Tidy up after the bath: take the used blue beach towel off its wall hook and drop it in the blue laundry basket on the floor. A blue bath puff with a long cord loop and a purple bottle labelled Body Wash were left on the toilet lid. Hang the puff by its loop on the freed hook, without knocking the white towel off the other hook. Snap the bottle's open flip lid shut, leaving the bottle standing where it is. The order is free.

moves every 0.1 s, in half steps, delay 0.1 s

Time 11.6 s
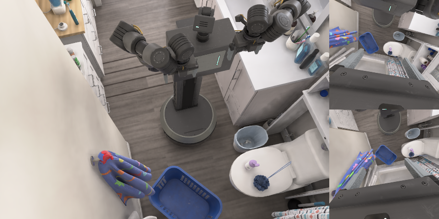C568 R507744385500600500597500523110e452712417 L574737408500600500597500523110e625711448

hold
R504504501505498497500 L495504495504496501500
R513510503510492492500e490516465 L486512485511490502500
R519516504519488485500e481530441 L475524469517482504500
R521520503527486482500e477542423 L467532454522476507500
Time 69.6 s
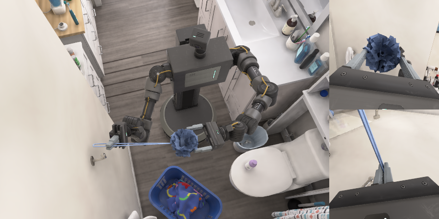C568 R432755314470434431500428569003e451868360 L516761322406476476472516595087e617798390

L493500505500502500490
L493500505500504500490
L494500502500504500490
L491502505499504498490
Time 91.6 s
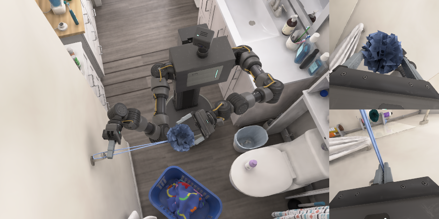C568 R433765305498484401498401516003e480833351 L508768332418490443452458577101e618792393

R500522500 L490502513496500500500
R505522496500512494500 L515502462493516498500
R505522492495524491500 L529502425489528498500
R504524488493530492500 L530502407487534499500
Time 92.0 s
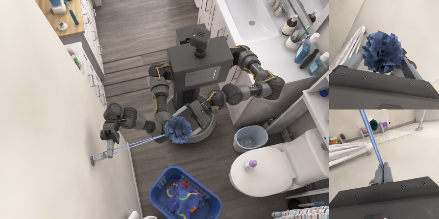C568 R433765306503480402495402520003e486829351 L507769337421489439447463576101e621790395

R506526487493528492500 L528502406487530499500
R507526484493524492500 L520502413487526499500
R507528484495520493500 L518502418487522501500
R503526486495514493500 L511504435487516501500
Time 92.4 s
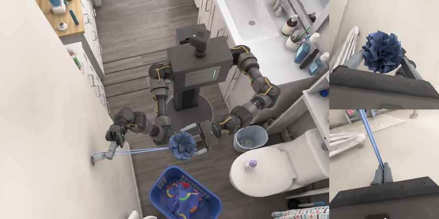C568 R433764304481471406498404529003e485845351 L512769319409486461466471589101e617801389

R494528490493502492500e549514505 L495506472487504499500
R487530490490490491500e613462510 L484506508486492497490
R487532488488482492500 L477506530481486496500
R484536487487480490500e600396521 L471508541481484496500
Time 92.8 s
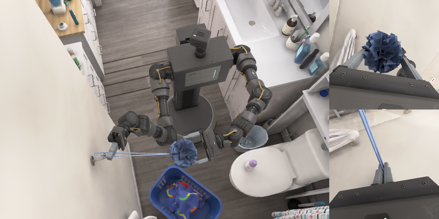C568 R433764304477462411499408539003e499840353 L513769314408483466469481593100e613803387

R487538484489480489500e561394524 L469512542481484495500
R488540479489482489500e526400522 L468512540483486494500
R492540473501488491500 L476512516492494497500
R495540465512498493500 L485512484504506499500
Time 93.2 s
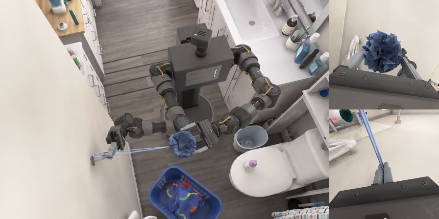C568 R433763306487451414494413550003e507820357 L512769323412479457457492590099e620801389

R494542462522508496500 L492512456515516501500
R492540462526512496500 L494512440522520502500
R491540467530514495500 L492510436525520503500
R492538469531514497500 L489508440525520503500
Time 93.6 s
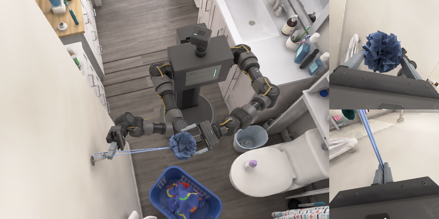C568 R433764305483458411496410543003e502835354 L513769320410482460462486592099e617802388

R494538472531512497500e321596492 L486508443526518501500
R496542474526508496500e363546502 L484506459522512500500
Re439520504
Re486514501
